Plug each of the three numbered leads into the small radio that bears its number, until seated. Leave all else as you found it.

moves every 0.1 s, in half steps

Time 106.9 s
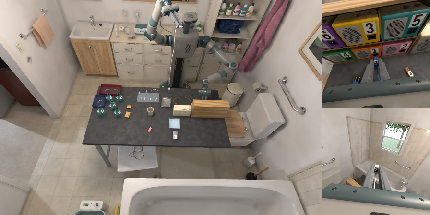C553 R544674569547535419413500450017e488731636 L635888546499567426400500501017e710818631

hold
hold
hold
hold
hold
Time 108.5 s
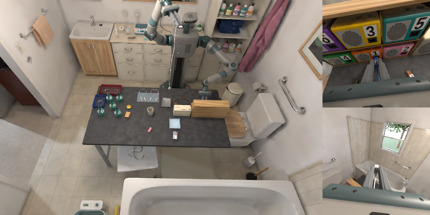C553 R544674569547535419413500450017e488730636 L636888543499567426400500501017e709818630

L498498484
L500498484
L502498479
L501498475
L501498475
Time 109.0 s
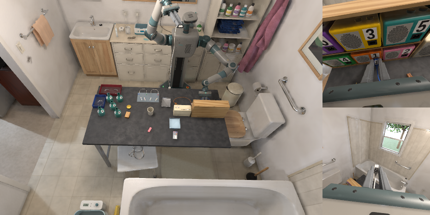C553 R544674570547534419413500450017e488731635 L635888541499568426400500501017e708818629

L501498475
hold
hold
hold
L501498483
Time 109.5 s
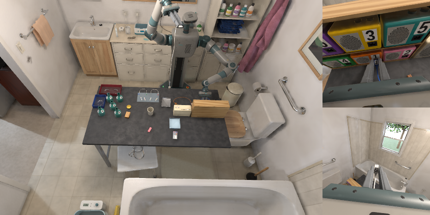C553 R544674570547534419413500450017e488731635 L635888540499568426400500501017e707818629

hold
hold
L501498489
L501498496e499496498
L501498502e500500500
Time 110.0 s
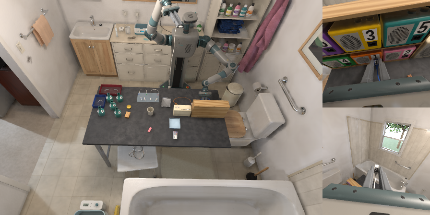C553 R544674569547535419413500450017e488731635 L635888540499567426400500501017e707818629

L502498506
L500498506
L500498506
hold
hold
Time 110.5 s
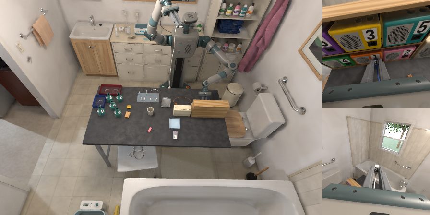C553 R544674569547535419413500450017e488730635 L635888540499566425400500501017e707818629

hold
hold
hold
L501496502
L501496502500500500500
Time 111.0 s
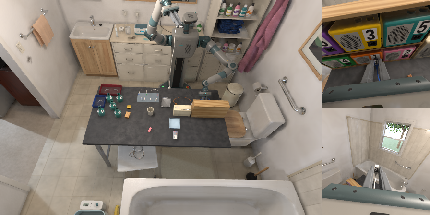C553 R544674569547535419413500450017e488730636 L635888540499566425400500501017e708818629

hold
hold
L501498502
hold
hold
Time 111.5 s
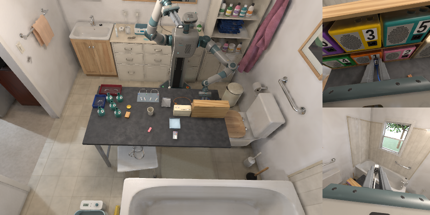C553 R544674570547534419413500450017e488730636 L635888540499566425400500501017e707818629

hold
L501498502500500500521
hold
hold
hold
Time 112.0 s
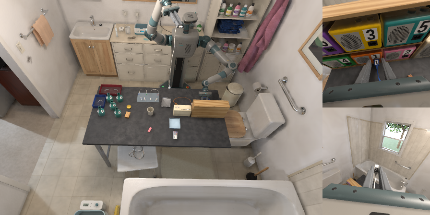C553 R544674569547535419413500450017e488731636 L635888540499566425400500501038e708818629

hold
hold
L500494508
L500490515
L500480523
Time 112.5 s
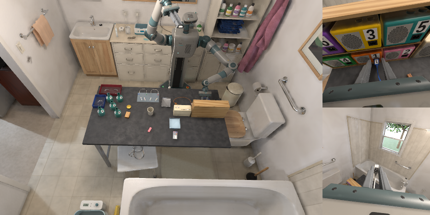C553 R544674569547535419413500450017e488731636 L635887541499566425400500501038e708818629

L498470530
L491458542500498500500
L480450553502496499500
L460450563502492499500e482478480
L442454566502490499500e459486466
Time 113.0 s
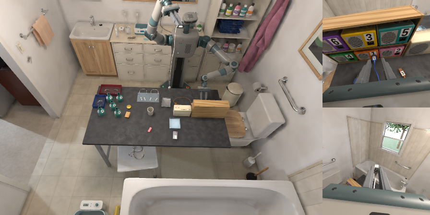C553 R544674570547535419413500450017e488731636 L631878552501567426400499498038e709814630

L419468568504486499500e430502449
L407484568504482499500e406516439
L402506565504480499500
L405522560504482499500
L419538545502484499500
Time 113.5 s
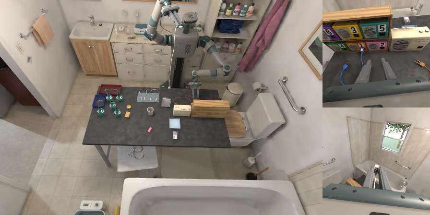C553 R544674569547535419413500450017e488731636 L611877566511569428401500485038e690818618

L438548532502488499500e413532470
L461550515500492500500e438510478
L478542504500494500500e463502485
L491532498e482506495
L499522496
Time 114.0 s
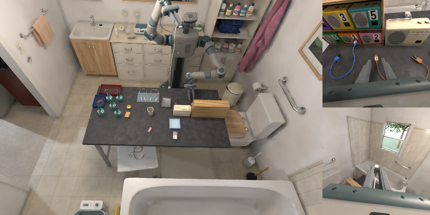C553 R543674569547534419413500450017e488731635 L604887568515569429402500479038e676823613

hold
hold
hold
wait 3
L502498501
hold
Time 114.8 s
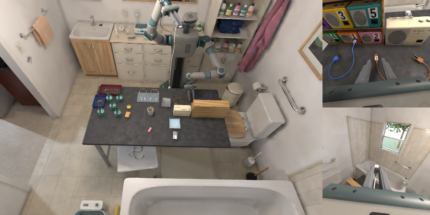C553 R544674569547534419413500450017e488730635 L604888567515569429402500479038e676823613

hold
hold
L500504494
L503510487
L505520474
L509526466500502500500
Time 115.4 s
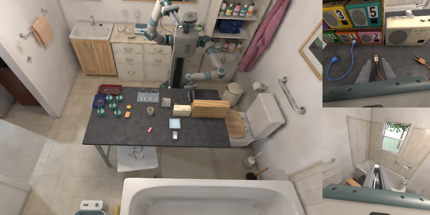C553 R544674569547534419413500450017e488730635 L604890565515569429402500479038e677824614

L509530466
L507528473
R501498504 L504520484501500502500
L502512493
L501504498
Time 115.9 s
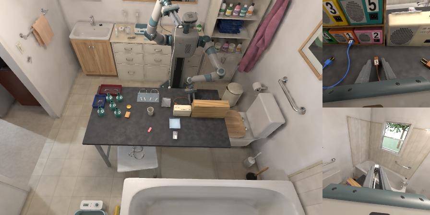C553 R544674569547535419413500450017e488730635 L606896559515570430402500480038e677826615

hold
hold
hold
L501498502500500500462
hold
hold
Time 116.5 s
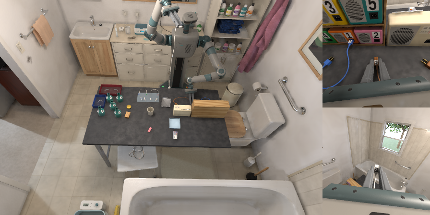C553 R544674569547534419413500450017e488731635 L606896559514570430402500480017e677826615

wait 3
L501494502
L501488502
L501478502
L502466501e502476493
L508448500500502500500
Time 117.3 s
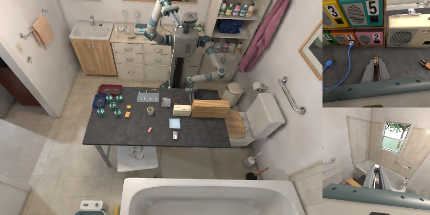C553 R544674569547534419413500450017e488731635 L606894559514570430402500480017e678825614

L518434499500504500500
L534420495500506500500
L550416492500510500500
L567416487500514500500e585434528
L581424484500516500500e599434541
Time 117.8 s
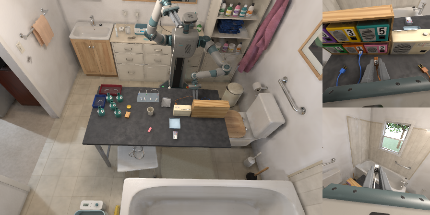C553 R543674569547534419413500450017e488731636 L614877557510570429401500486017e690813617

L590434479500518500500e602442553
L589448477500518500500e600454559
L577462472500516500500e582466554
L562476468500514500500e557478542
L540486466500510500500e532484524
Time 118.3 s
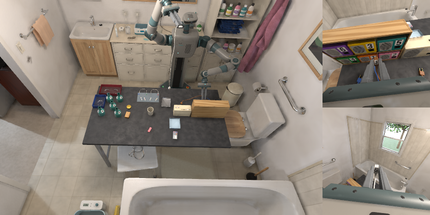C553 R544674570547534419413500450017e488731636 L631866552501570428400500498017e710802628

L524494468e513496511
L510496476e502498501
L504498484
hold
L499498498
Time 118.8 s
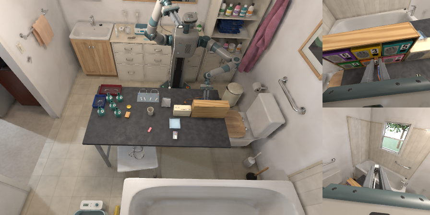C553 R544674569547535419413500450017e488731636 L635866546499570429400500501017e711801630

hold
hold
L499496498
L498496494
L499496490
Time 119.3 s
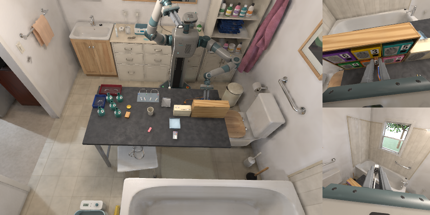C553 R544674569547535419413500450017e488731636 L635865545499570428400500501017e711801629

L499496488
L501496487
L501498487
L498498486
L500498484
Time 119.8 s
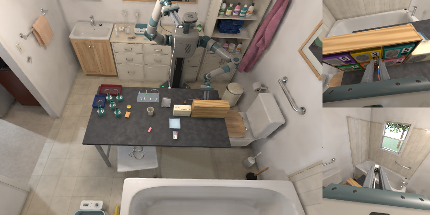C553 R544674570547534419413500450017e488731636 L635865542499570429400500501017e710801628

L498498480
L499498475
L499498475
L499498475
hold
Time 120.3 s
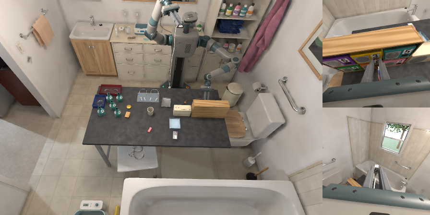C553 R544674570547534419413500450017e488731635 L635865540499571430400500501017e709801627

hold
hold
L500498484
hold
hold
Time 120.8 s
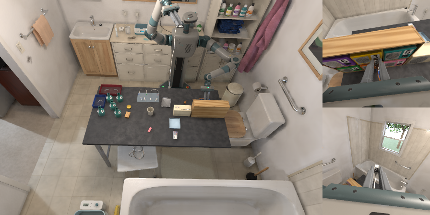C553 R544674570547534419413500450017e488731635 L635865540499571430400500501017e709801627

L499498490
L499498496
L499498502
L500498506
L498498507
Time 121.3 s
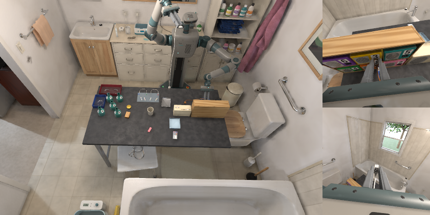C553 R544674569547535419413500450017e488731635 L635865540499570429400500501017e709802628

hold
hold
hold
hold
hold
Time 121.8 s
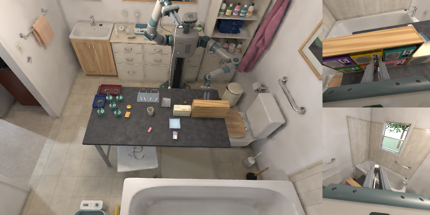C553 R544674569547535419413500450017e488730636 L635865540499570428400500501017e709802628

hold
L499496502500500500500
hold
hold
hold
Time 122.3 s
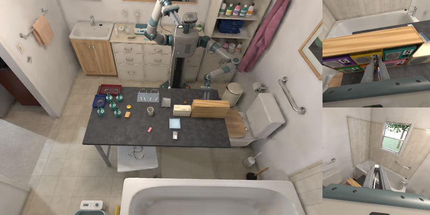C553 R544674569547535419413500450017e488730636 L635865540499570428400500501017e709802628

L499498502
hold
hold
hold
L499498502500500500521
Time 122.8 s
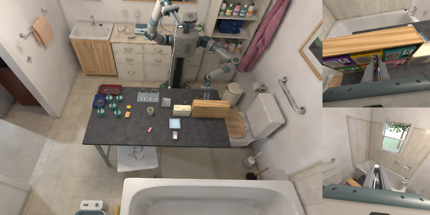C553 R544674569547535419413500450017e488731636 L635865540499570428400500501017e709802628

hold
hold
L501498502
hold
hold
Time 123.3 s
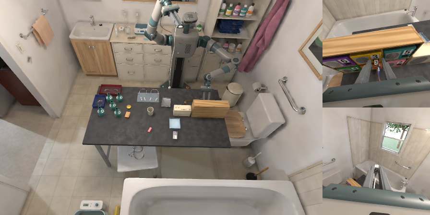C553 R544674569547535419413500450017e488731636 L635865540499570428400500501038e709802628

R504502505 L500494508
R508508506 L500490515
R517518508 L500478523
R524528510502502499500 L502470529500502500500
R534540511 L511458539500504500500
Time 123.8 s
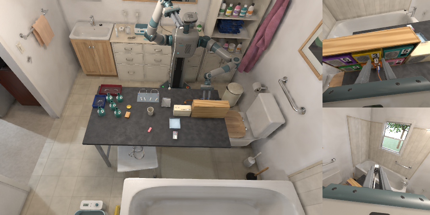C553 R546677570546534418413500451017e487733634 L635863543499570428400500501038e711801629

R544548515502502501500 L524452547500508500500
R554560516502502501500 L542448553500516500500
R562568520502504501500 L563452555498522501500e582468585
R568576520502504501500 L585456553498530501500
R570578522503504503500 L601464551498536501500
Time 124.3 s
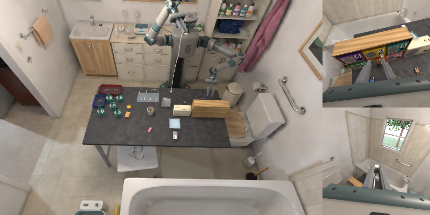C553 R559691573543536417411500454017e488740628 L646852554490569428401500515038e726795645

R570580520505502503500 L613470547498540501500
R569580518504502501500 L616472544496540501500
R566578515504504501500e513522480 L611474542496538501500e562488632
R563574511e512516484 L600474538496536501500e544488612
R561570510502504501500e518514484 L593474536496536501500
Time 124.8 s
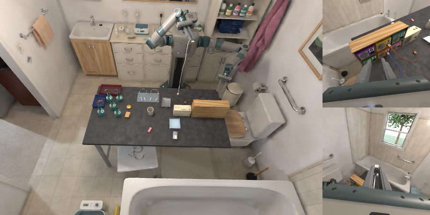C553 R575709576540538417410500457017e492746623 L672847563468567433410500543038e744792676

R560570508502502501500 L591478535499534502500
R562570506504502501500 L591478535499534502500
R570576505504504501500 L595476536499534502500
R576584506504504501500 L598474537496536501500
R582590504502506501500 L589476537496534501500
